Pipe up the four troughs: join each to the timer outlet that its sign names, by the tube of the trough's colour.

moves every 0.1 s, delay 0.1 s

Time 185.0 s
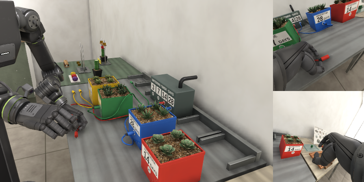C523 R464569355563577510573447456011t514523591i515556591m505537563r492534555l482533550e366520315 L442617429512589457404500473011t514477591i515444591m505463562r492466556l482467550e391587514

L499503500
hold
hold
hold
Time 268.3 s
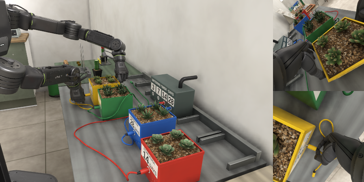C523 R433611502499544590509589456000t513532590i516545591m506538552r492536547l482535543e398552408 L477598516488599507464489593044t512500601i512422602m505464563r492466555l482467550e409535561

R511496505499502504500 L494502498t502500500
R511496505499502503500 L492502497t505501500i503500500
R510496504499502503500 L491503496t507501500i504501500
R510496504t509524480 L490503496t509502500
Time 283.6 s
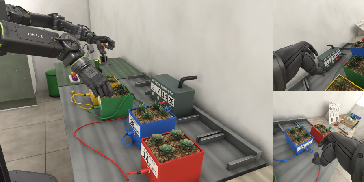C523 R475571415525593526573500431011t514523590i515556591m505536562r492534555l482533550e392511371 L467556517548578459415553500014t514480591i514442591m505463563r492466556l482468550e376526591

hold
hold
L499500500
hold
L499500500
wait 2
B500500502
B501499508
B502498518
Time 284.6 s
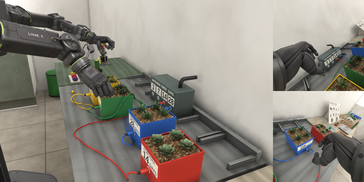C523 R476571416525593526573500432011t514523590i515556591m505536562r492534555l482533550e393511371 L467556517548578460415553500014t514480591i514442591m505463563r492466556l482468550e376526591

B502497528
B503496536
B504496544
B505495553
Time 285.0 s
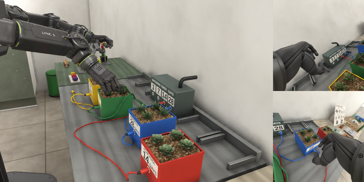C523 R481571428522593528578500438011t514523590i515556591m505536562r492534555l482533550e400511375 L463556528552578464415553492014t514480591i514442591m505463563r492466556l482468550e368526594

B505494561
B506493567
B507493572
B507493577
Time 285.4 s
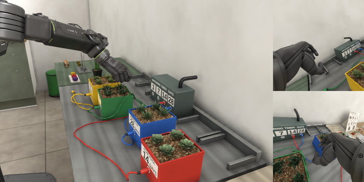C523 R488571455517593532588500453011t514523590i515556591m505536562r492534555l482533550e417511387 L453556550557578474418553477014t514480591i514442591m505463563r492466556l482468550e348526597

B507492581
B508492583
B508492584
B508492585
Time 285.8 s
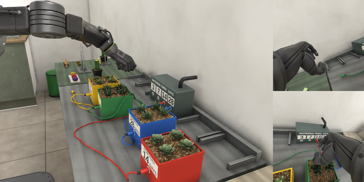C523 R490571491509593535597500475011t514523590i515556591m505536562r492534555l482533550e437511408 L434556575562578488426553459014t514480591i514442591m505463563r492466556l482468550e322526597

B508491585
B508492583
B507492580
B507493575
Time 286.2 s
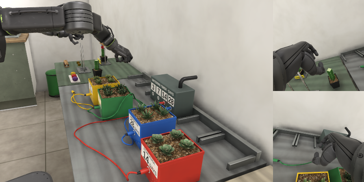C523 R484571527500593536600500499011t514523590i515556591m505536562r492534555l482533550e452511435 L408556596563578503438553442014t514480591i514442591m505463563r492466556l482468550e294526589

B506493571
B506494565
B505494558
B505495550
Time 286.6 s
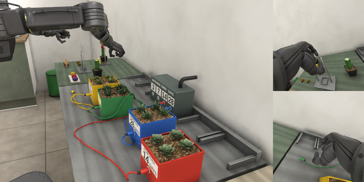C523 R471571556493593535598500519011t514523590i515556591m505536562r492534555l482533550e459511460 L384556608561578516451553431014t514480591i514442591m505463563r492466556l482468550e273526578

B504496542
B503497534
B502497525
B501498515
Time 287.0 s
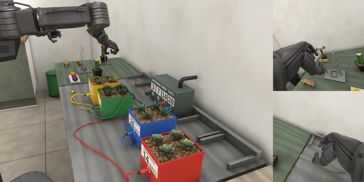C523 R462571571489593534595500531011t514523590i515556591m505536562r492534555l482533550e461511475 L369556612559578523459553426014t514480591i514442591m505463563r492466556l482468550e261526569

B501499506
hold
hold
hold
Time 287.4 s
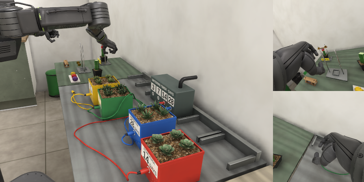C523 R460571573489593534595500532011t514523590i515556591m505536562r492534555l482533550e461511479 L367556613558578524460553425014t514480591i514442591m505463563r492466556l482468550e259526567

hold
R505510493500501500500
R511523486
R519539478500503500500
R523548474500503500500e506523484
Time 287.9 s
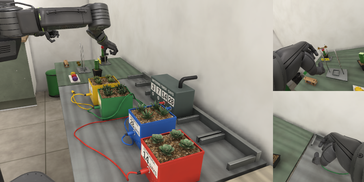C523 R462575571489593534595500531011t514523590i515556591m505536562r492534555l482533550e462513478 L367556613558578524460553425014t514480591i514442591m505463563r492466556l482468550e259526567

R525554471500504500500e505525485
R524555472500503500500e503526487
R520551477500503500500e500526493
R515544483e498524498
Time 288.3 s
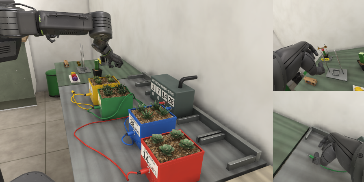C523 R470593563490593534596500528011t514523590i515556591m505536562r492534555l482533550e464521472 L367556613558578524460553425014t514480591i514442591m505463563r492466556l482468550e259527567

R509533490501502499500e497517501
R504523496e496515505
R501512500
R500505500500500500500
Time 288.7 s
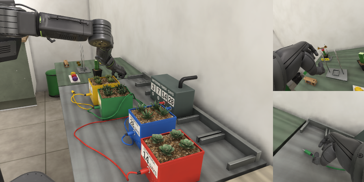C523 R475606559491593535597500526011t514523590i515556591m505536562r492534555l482533550e463528472 L367556613558578524460553425014t514480591i514442591m505463563r492466556l482468550e259527567

hold
R499500499
hold
hold
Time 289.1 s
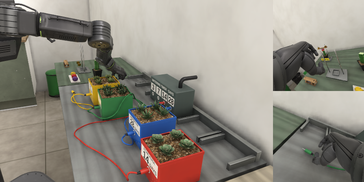C523 R475607559491593535597500526011t514523590i515556591m505536562r492534555l482533550e463529472 L367556613558578524460553425014t514480591i514442591m505463563r492466556l482468550e259526567

R500499499
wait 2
R500507500500502500500
R500515501500504500500
R500522503500504500500
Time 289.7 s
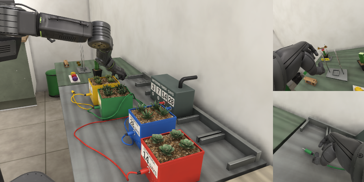C523 R475609559491593535597500525011t514523590i515556591m505536562r492534555l482533550e462529472 L367556613558578524460553425014t514480591i514442591m505463563r492466556l482468550e259526567

R500522503500504500500
R499520502
R499516501
R499511501
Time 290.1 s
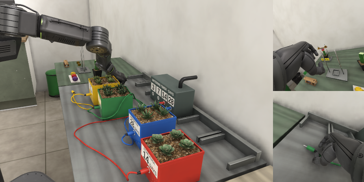C523 R475616560493593535598500521011t514523590i515556591m505536562r492534555l482533550e460535476 L367556613558578524460553425014t514480591i514442591m505463563r492466556l482468550e259526567

R499507500
hold
hold
hold
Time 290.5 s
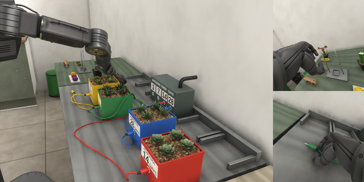C523 R474619561493593535598500520011t514523590i515556591m505536562r492534555l482533550e458537477 L367556613558578524460553425014t514480591i514442591m505463563r492466556l482468550e259526567

Rt500502500i500498500
Rt500504500i500496500
Rt500504500i500495500
Rt500503500i500495500
R500499499t500502500i501495500
Rt500502500i501495500
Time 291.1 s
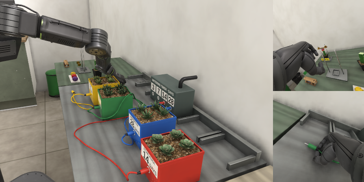C523 R474619561493593535598500520005t515527590i515551592m505536562r492534555l482533550e458537477 L367556613558578524460553425014t514480591i514442591m505463563r492466556l482468550e259526567

Rt500502500i501495500
Rt500502500i500495500
Rt500503500i500495500
Rt500504500i499500500
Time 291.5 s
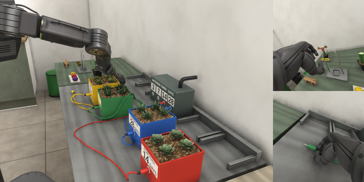C523 R475619561493593535598500520000t515529591i516546592m505536562r492534555l482533550e458537477 L367556613558578524460553425014t514480591i514442591m505463563r492466556l482468550e259526567

Rt500500499i500499499
Rt501505497i501495497m500500499
Rt501508495i502490495m500500497r500500497l500500498
Rt501511495i502489494
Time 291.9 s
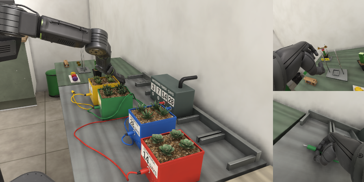C523 R475619561493593535598500520000t514529590i516545592m505536562r492534555l482533550e458537477 L367556613558578524460553425014t514480591i514442591m505463563r492466556l482468550e259526567

Rm500500497
Rm500500497r500500498l501500498
Rr500500498
Ri501490494m500500497r500500498l501500498
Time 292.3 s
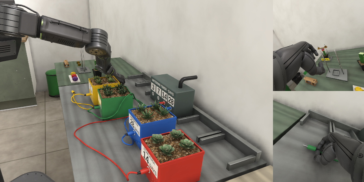C523 R474619561493593535598500520000t514530590i517544592m505536558r492534552l482533547e458537477 L367556613558578524460553425014t514480591i514442591m505463563r492466556l482468550e259526567

R500499499r500500498l500500498
hold
Rt502511494m500500498r500500498l500500498
hold
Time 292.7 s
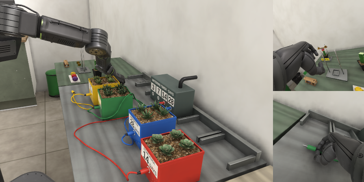C523 R475619561493593535598500520000t514530591i516544592m505536556r492534550l482533545e458537477 L367556613558578524460553425014t514480591i514442591m505463563r492466556l482468550e259526567

R500498499t502514492i502487491m500501498r500501498l500501499
R500493499t504522485i504480483r500501499e502494501
R500487498500501500500t505527479i506476477e503490501
R503478493500505501500r499501499l500501499
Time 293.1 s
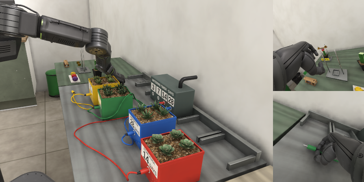C523 R475618561493593535598500521000t514530590i516544592m505537553r492535548l482534544e459537477 L367556613558578524460553425014t514480591i514442591m505463563r492466556l482468550e259526567

R507470487500510502500i506476477
R512465480500515503500t506526479
R515463475500519504500
R517464472500521505500t506526478r500501500e510481483
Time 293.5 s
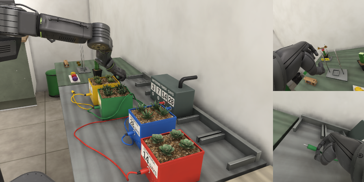C523 R477608556495593536600502508000t514532590i516544592m505537553r491535547l482535543e462531473 L367556613558578524460553425014t514480591i514442591m505463563r492466556l482468550e259526567

R518465471500522506500e509481483
R520468468500523506500e508483481
R521473464500523506500e507486477
R524481457500523506500e507488471
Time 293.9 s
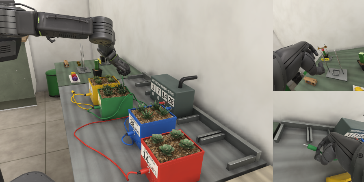C523 R484596546499593537598509481000t514532590i516544592m505537553r491536547l482535543e465524466 L367556613558578524460553425014t514480591i514442591m505463563r492466556l482468550e259526567

R526487452500522507500
R528492448500522507500
R529494447501522507500
R528500449501522507500
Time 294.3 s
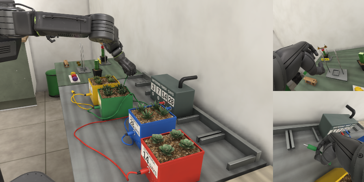C523 R494591530501593538588517456000t514532590i516544592m505537553r491536547l482535543e468521455 L367556613558578524460553425014t514480591i514442591m505463563r492466556l482468550e259527567

R526506451501522507500
R524513455502522507500e500501481
R522518458502522507500
R520520461501522507500
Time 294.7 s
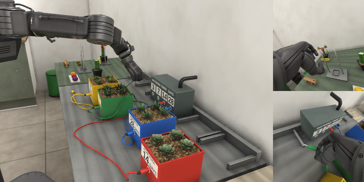C523 R503594514503592539572525435000t514532590i516544592m505537553r491536547l482535543e468521444 L367556613558578524460553425014t514480591i514442591m505463563r492466556l482468550e259527567

R517520463500522506500
R513518465498522505500
R510515468496522503500
R507512470494522503500
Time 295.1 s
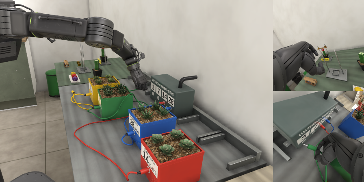C523 R510601501507593537550529418000t514532590i516544592m505537553r491536547l482535543e468523440 L367556613558578524460553425014t514480591i514442591m505463563r492466556l482468550e259527567

R505511473493521503500e500502510
R504512476493519503500e501501515
R504514481495516503500e501500517
R503515487497511502500e501503516
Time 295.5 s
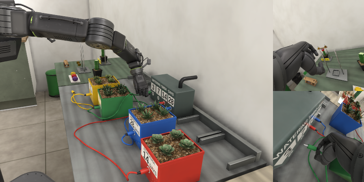C523 R512606492512595528527524407000t514532590i516544592m505537553r491536547l482535543e468524442 L367556613558578524460553425014t514480591i514442591m505463563r492466556l482468550e259527567

R502514493e501503515
R501509498499502500500
R500504499
R500501499
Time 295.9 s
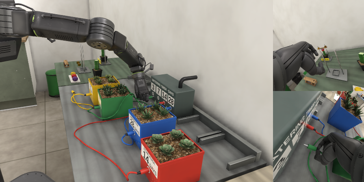C523 R513610489512596525519522404000t514532590i516544592m505537553r491536547l482535543e468525447 L367556613558578524460553425014t514480591i514442591m505463563r492466556l482468550e259526567

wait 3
R499499500
hold
R498499501
hold
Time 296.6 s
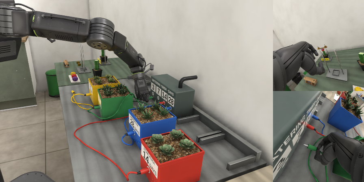C523 R513611489512596524519522404000t514532590i516544592m505537553r491536547l482535543e468525447 L367556613558578524460553425014t514480591i514442591m505463563r492466556l482468550e259526567

hold
hold
R501499500501500502500
R502499500502501504500
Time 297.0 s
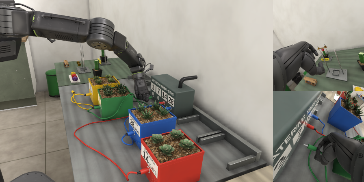C523 R513611490512596524519522404000t514532590i516544592m505537553r491536547l482535543e468525447 L367556613558578524460553425014t514480591i514442591m505463563r492466556l482468550e259526567

R504499501503501506500
R505500501504501508500
R505500501504501509500
R505499501504502509500
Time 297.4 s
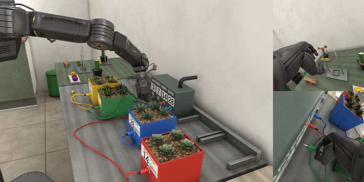C523 R515611490505596528516527405000t514532590i516544592m505537553r491536547l482535543e468526448 L367556613558578524460553425014t514480591i514442591m505463563r492466556l482468550e259526567

R504499501503501507500
R503499501503501504500
R503499500
R504499501
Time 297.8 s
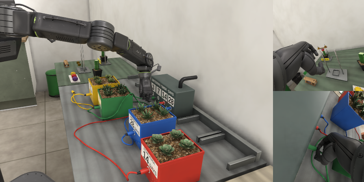C523 R516611491498595531512531406000t514532590i516544592m505537553r491536547l482535543e467527451 L367556613558578524460553425014t514480591i514442591m505463563r492466556l482468550e259526567

R505499501500500500500
R505499502
R505498502
R506499503
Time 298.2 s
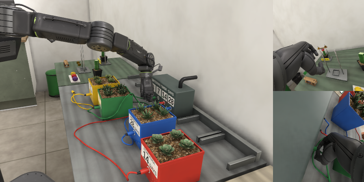C523 R517611491497595531512532406000t513532590i516545592m505537553r491536547l482535543e467528452 L367556612558578524460553425014t514480591i514442591m505463563r492466556l482468550e259526567

R507500502
R507500502
R507500502t506526478i507474476m500501499
R507500502501499498500
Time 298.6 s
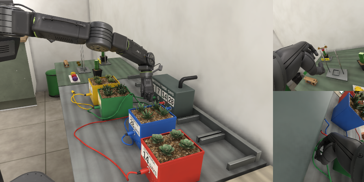C523 R518610492497595531512531406000t513533590i516546592m505537553r491536547l482535543e467529454 L366556613559578524460553425014t514480591i514442591m505463563r492466556l482468550e259527567

R507500502502496495500
R505500501504493492500
R504499502505491490500
R499500499505491490500
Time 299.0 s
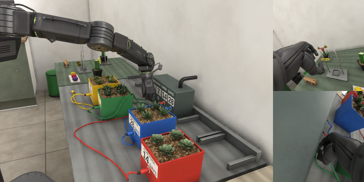C523 R520611493502594534519533408000t507536588i516544591m505538552r491536547l482535543e467528452 L367556613558578524460553425014t514480591i514442591m505463563r492466556l482468550e259527567

R497498498506491490500t513523482
R497498498506492491500t515522485i505480479
R498499499504496494500t514519487i505484482
R499500500502500497500t514518488i505485483r500500499
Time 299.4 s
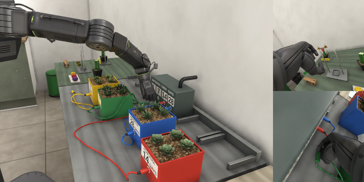C523 R520611493509591541532536412000t505542585i518534588m505538552r491536547l482535543e468526444 L367556612558578524460553425014t514480591i514442591m505463563r492466556l482468550e259526567

Rt513515490i504487486m500500499l500501499
R500500500t512511493i503490489r500501498
Rt511507497i502493493
Rt511507496i502493492
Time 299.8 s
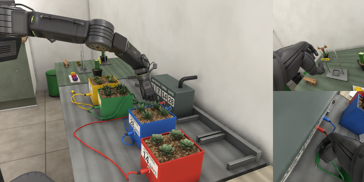C523 R520611493510590541532536413000t505543586i517534589m505538551r491537546l481536542e468526443 L367556613558578524460553425014t514480591i514442591m505463563r492466556l482468550e259526567

Rm500500501r500500501
Rt508507495i501496496
Rt508510493i501496497l500499501
Rt509512491i502494495
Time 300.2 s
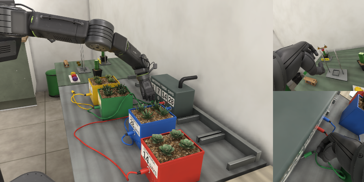C523 R520611493510590542532536413000t509544586i519529584m505538552r491537547l481536542e468526443 L367556613558578524460553425014t514480591i514442591m505463563r492466556l482468550e259526567

Rt505493504i497513508m500499503r500499502l501499502
Rm500499505r500498505l501499504
Rm500499507r500498506l501498505
Rm500499506r500498505l500499505
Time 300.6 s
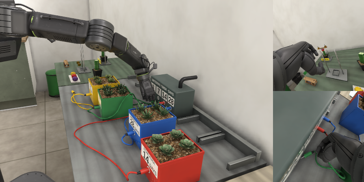C523 R520611493510590541532536413000t508541589i518533586m505537556r492535550l482534545e468526443 L367556613558578524460553425014t514480591i514442591m505463563r492466556l482468550e259526567

Rt506497501r500499504
Ri498508505m500500503l500500502
hold
Rr500500501
hold
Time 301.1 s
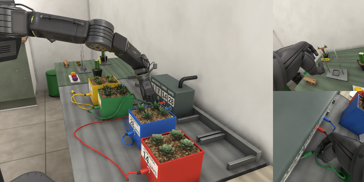C523 R520611493510590541532536413000t509540590i518534586m505537562r492534555l482533549e468526443 L367556613558578524460553425014t514480591i514442591m505463563r492466556l482468550e259526567

hold
Ri499509506
hold
hold
Rt505497501
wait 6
Rt505496501
hold
Ri500509505
hold
hold
Rt504496501
hold
hold
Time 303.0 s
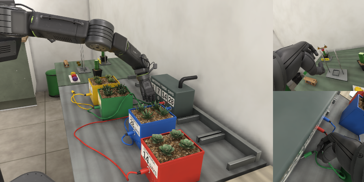C523 R520611493510590541532536413000t509540590i517535585m505537562r492534555l482533549e468526443 L367556613558578524460553425014t514480591i514442591m505463563r492466556l482468550e259526567

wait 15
Ri501509506
hold
hold
Rt503495501
hold
Rt503495502
hold
hold
Rt502495502i501508505
hold
Ri502508504
hold
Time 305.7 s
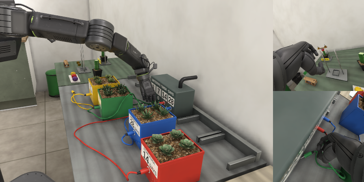C523 R520611493510590541532536413000t509539589i518538587m505537562r492534555l482533549e468526443 L367556613558578524460553425014t514480591i514442591m505463563r492466556l482468550e259526567

Rt503497500i502504502
Ri501500500
R500499500498498499500t501496500i499503501
R500500501496495498500t501490501i497509501
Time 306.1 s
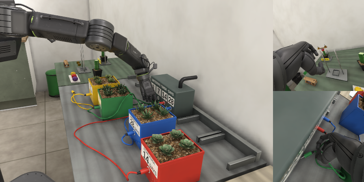C523 R520611493510590541532536413000t512535590i520544590m505537562r492534555l482533549e468526443 L367556613558578524460553425014t514480591i514442591m505463563r492466556l482468550e259526567

R500500501495493497500t501488501i497512501
R499501501494491497500t501491500i497509500
R499501501492489496500
R499502502491487496500i499501500
